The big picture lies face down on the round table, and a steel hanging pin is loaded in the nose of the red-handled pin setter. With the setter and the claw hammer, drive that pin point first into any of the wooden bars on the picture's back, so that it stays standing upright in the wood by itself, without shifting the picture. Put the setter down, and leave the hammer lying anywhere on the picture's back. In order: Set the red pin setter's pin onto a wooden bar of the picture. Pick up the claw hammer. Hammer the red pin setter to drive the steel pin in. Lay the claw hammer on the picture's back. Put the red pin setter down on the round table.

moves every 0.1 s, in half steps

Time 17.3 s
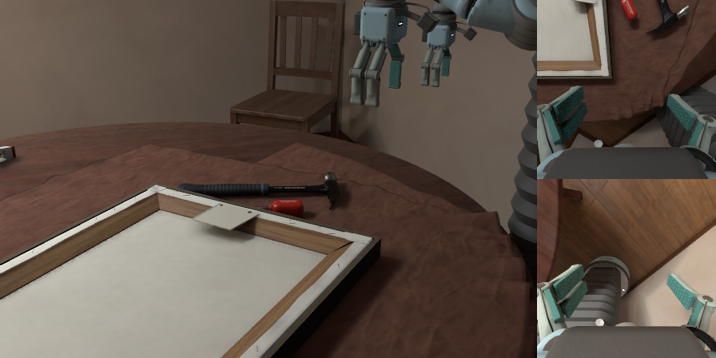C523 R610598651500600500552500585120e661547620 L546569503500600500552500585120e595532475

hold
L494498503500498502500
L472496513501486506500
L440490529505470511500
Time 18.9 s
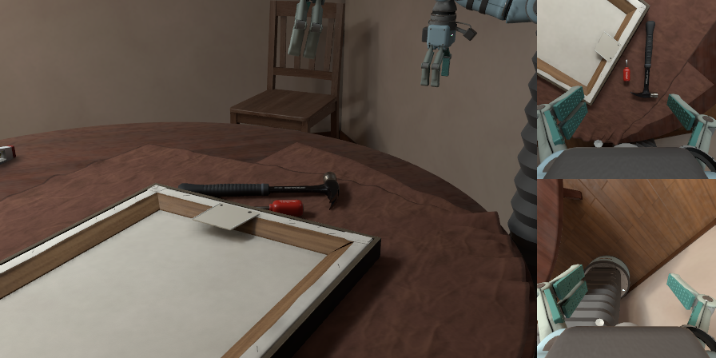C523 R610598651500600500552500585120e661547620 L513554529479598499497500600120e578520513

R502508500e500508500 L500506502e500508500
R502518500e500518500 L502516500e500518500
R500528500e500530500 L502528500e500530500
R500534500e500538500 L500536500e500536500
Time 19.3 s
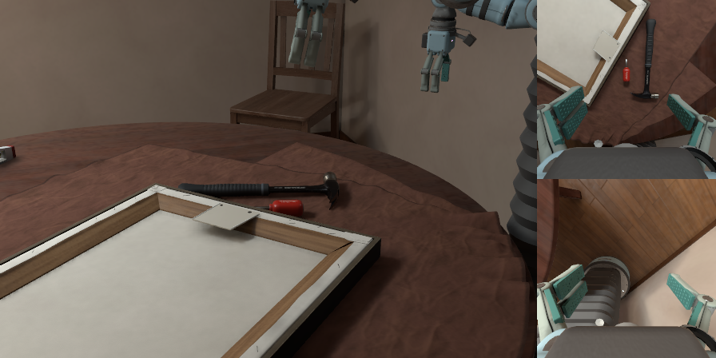C523 R610603651500600500552500585120e661550620 L513559529479598499497500600120e578524513

R500546500e500544500 L500546500e500544500
R500554500e500546500 L500554500e502548498
R500546500e500544500 L500548500e500544500
R500540500e500542500 L500540500e500540500
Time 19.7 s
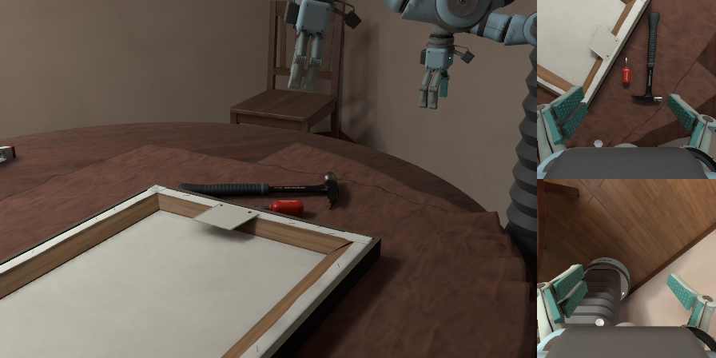C523 R610614651500600500552500585120e662560620 L513570529479598499497500600120e578534513

R500540500e500542500 L500538500e500540500
R500540500e500542500 L500540500e500540500
R500542500e500544500 L500544500e500544500
R500542500e500544500 L500542500e500542500
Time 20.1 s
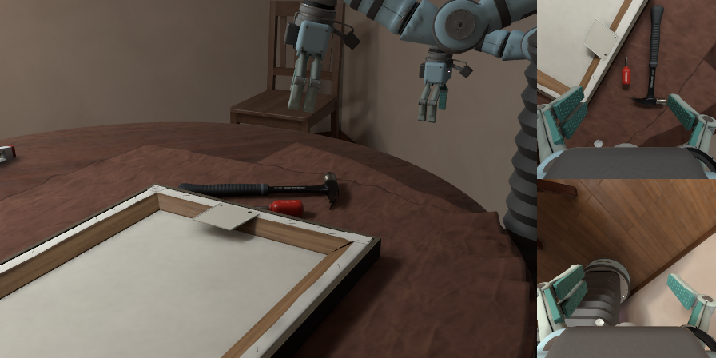C523 R610623651500600500552500585120e662569620 L512579529479598499497500600120e578543513

R500542500e500544500 L500540500e500542500
R500540500e500542500 L502540500e500542500
R500538500e500542500 L502538500e500540500
R500540500e500542500 L500540500e500540500
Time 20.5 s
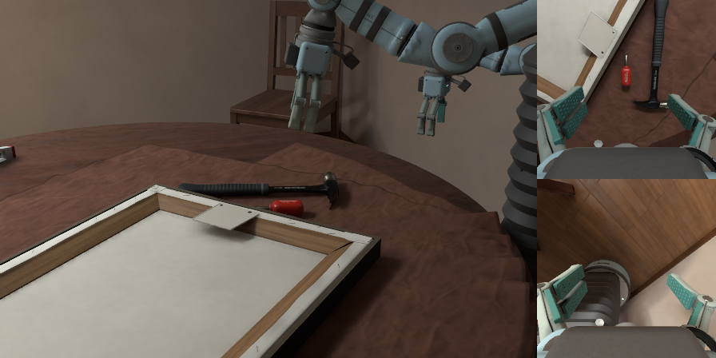C523 R610632651500600500552500585120e661578620 L513588529479598499497500600120e578552513

R500542500e500542500 L500540500e500540500
R500542500e500542500 L500542500e500542500
R500540500e500542500 L500540500e500542500
R500540500e500542500 L500542500e500542500
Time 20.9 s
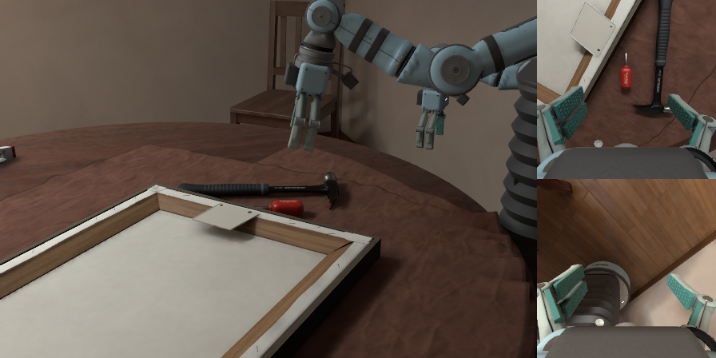C523 R610641651500600500552500585120e661587620 L513597529479598499497500600120e578561513

R500540500e500542500 L500540500e500540500
R502542500e500542500 L502542500e500542500
R502542500e500542500 L502540500e500542500
R500540500e500542500 L500540500e500540500
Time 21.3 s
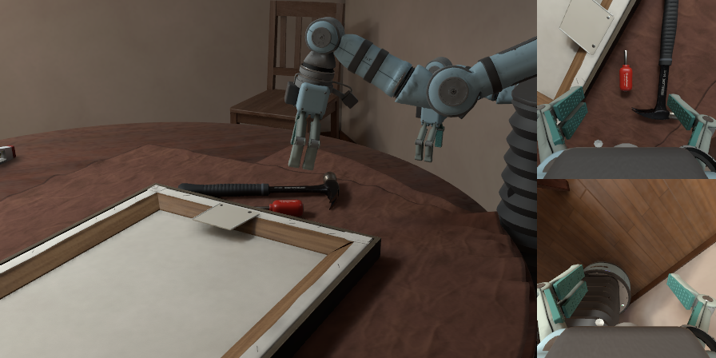C523 R610650652500600500552500585120e662596620 L513606529479598499497500600120e578570513

R500534500e500542500 L500534500e498538500
R500524500e500536500 L500524500e498530500
R500512500e500520500 L500512498e498518500
R500504500
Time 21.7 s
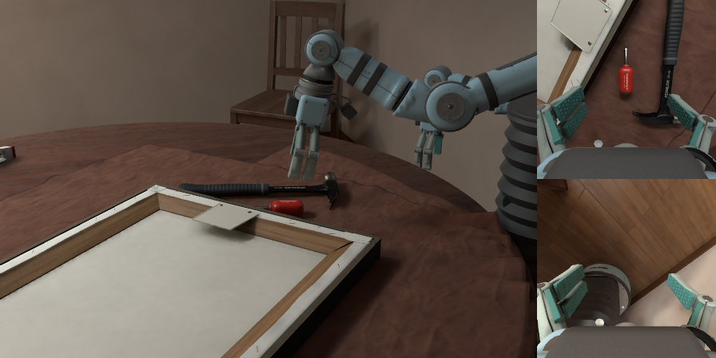C523 R610654652500600500552500585120e661604620 L512610529479598499497500600120e578577513

hold
hold
hold
L498512502500500500460
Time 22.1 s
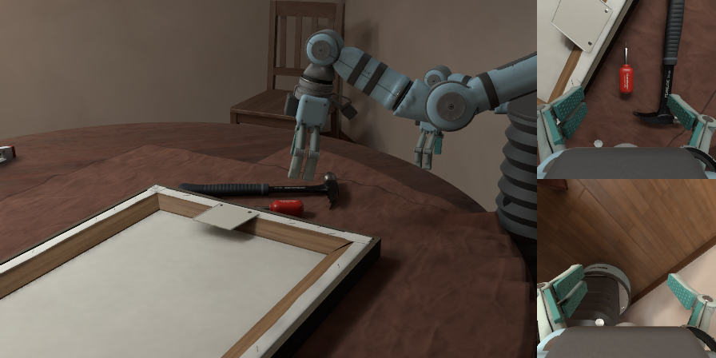C523 R610655652500600500552500585120e661603620 L512610529479598499497500600120e578577513

L496524501500500500460
L494536499500500500460
L492544499500498500460
L490552499500498500462
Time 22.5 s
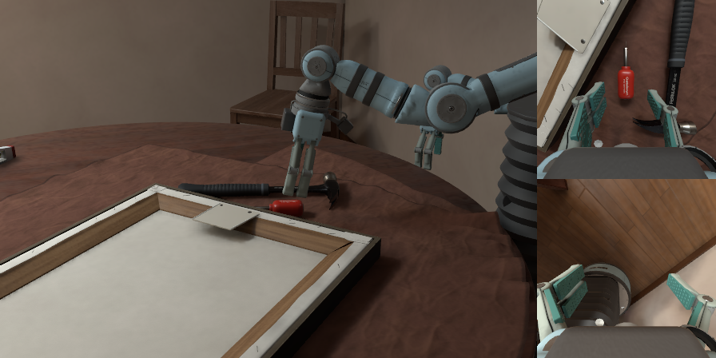C523 R610655651500600500552500585120e661603620 L511619529480598499497500600062e578578513

L490552499
L492548499
L492542499
L494530501
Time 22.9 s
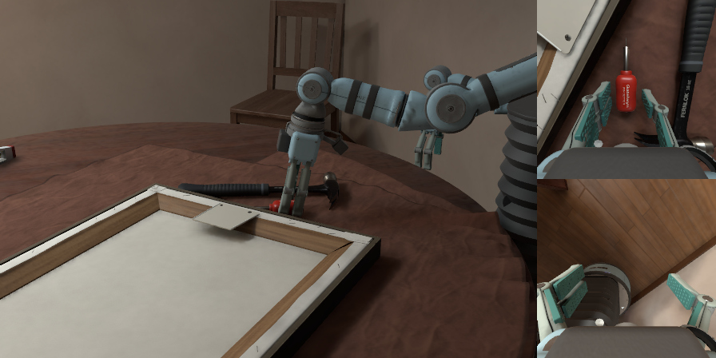C523 R610655652500600500552500585120e661603620 L509629529480598499497500600049e579578514

L496518501
L498508500
hold
hold
hold
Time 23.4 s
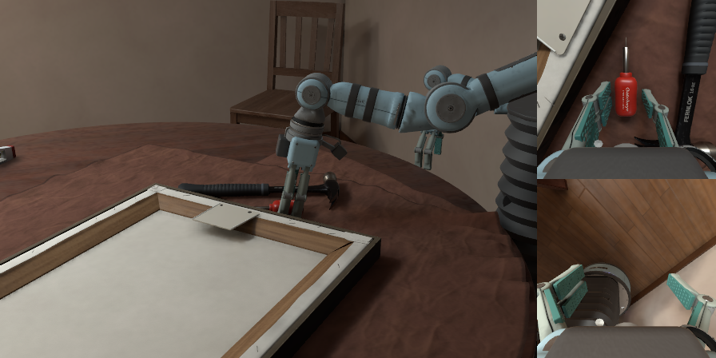C523 R610655652500600500552500585120e661603620 L509630529480598499496500600049e579578515

L500500500500500500460
L500500500500500500460
L500500500500500500460
L502500500500500500467
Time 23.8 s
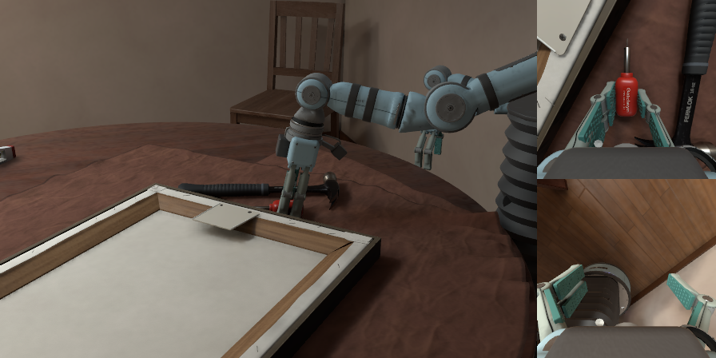C523 R610655652500600500552500585120e661603620 L509630529480598499496500600032e579578515

hold
hold
L500488500
L500476500
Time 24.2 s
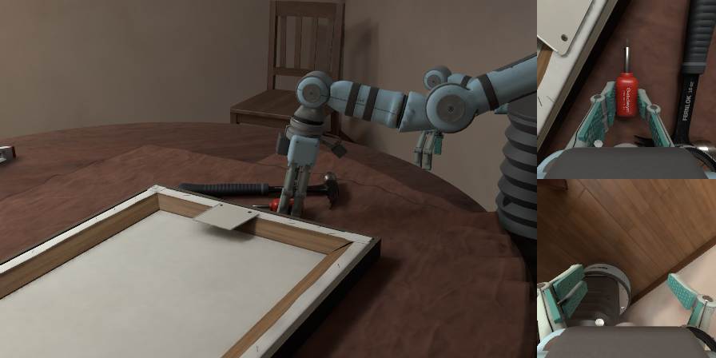C523 R610655652500600500552500585120e661603620 L509628529479598499497500600032e579578515

L499466494496504499500
L500462486492510499500
L499458476484518496500
L496458465478522495500
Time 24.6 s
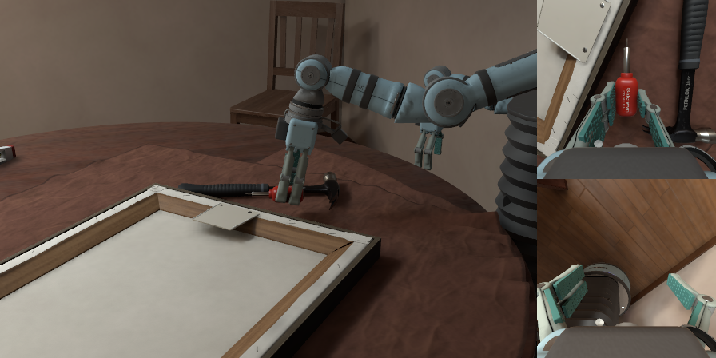C523 R610655652500600500552500585120e661603620 L508620525481598493506508599032e577575514

L496460455471530492500
L497466447463538491500
L499470443459540489500
L500470441459540489500
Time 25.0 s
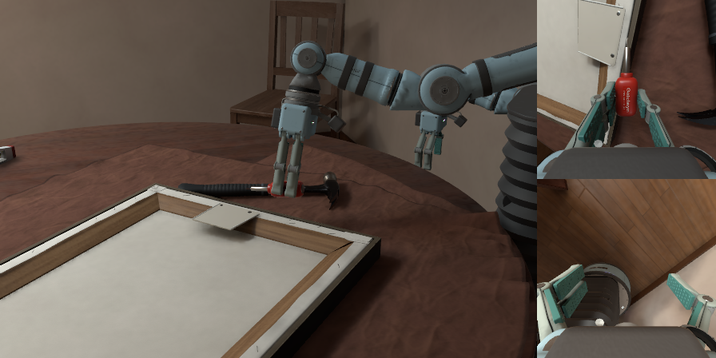C523 R610655652500600500552500585120e661603620 L508613514483595473534531589032e575570516

L503470442457540486500
L505472444457540486500
L507474444456540484500
L511476449456538482500
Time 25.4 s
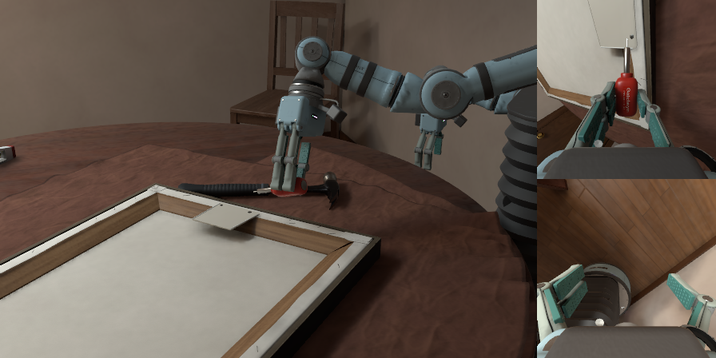C523 R610655651500600500552500585120e661603620 L509607502481585451561549562032e576572516

L514476451456538480500
L516476452456536480500
L520478452454536480500
L524482455454534478500
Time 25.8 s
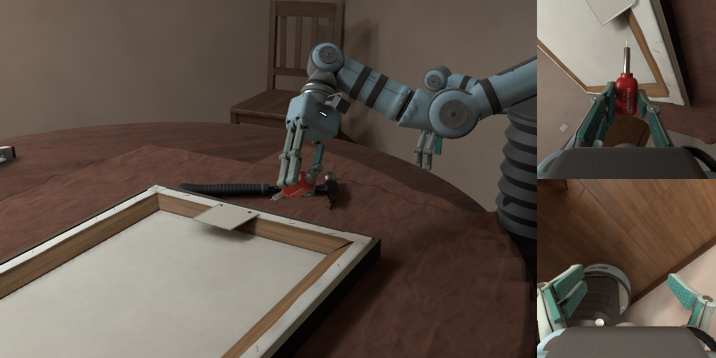C523 R610655652500600500552500585120e661603620 L512602492476570433581553526032e580580514

L527484459454532478500
L531486460455532476500
L535488462453532474500
L537488464453530474500
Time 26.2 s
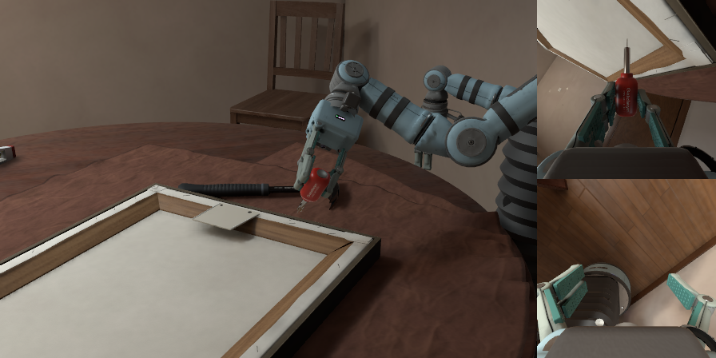C523 R610655652500600500552500585120e661603620 L519599484468550420591540488032e587592508

L541490467455528474500
L543492467453526474500
L542498471457522476500
L540504475463520477500
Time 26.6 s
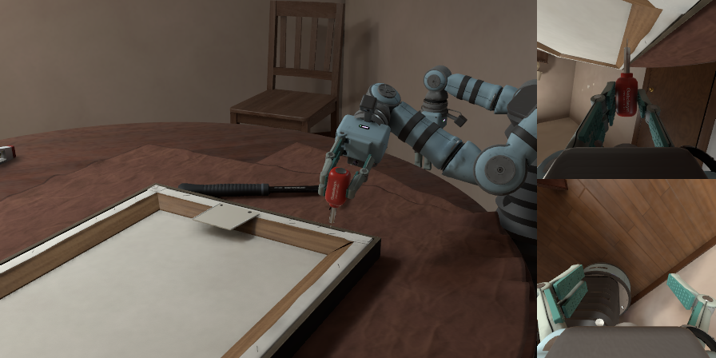C523 R610655651500600500552500585120e661603620 L528598478458530414591515461032e599602500

L533508480468516482500
L524512487476510487500
L515514492485506490500
L506514497
